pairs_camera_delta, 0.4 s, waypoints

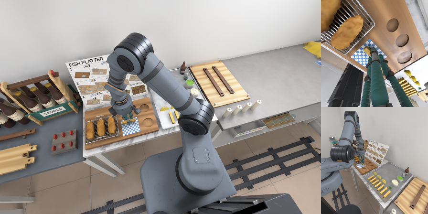R -189 76 850, 0 55 83, -28 -80 53, 25. Base. Camera 802, 0 -55 -84

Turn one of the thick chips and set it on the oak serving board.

position x=+0 y=+4 z=+9 grip=-4
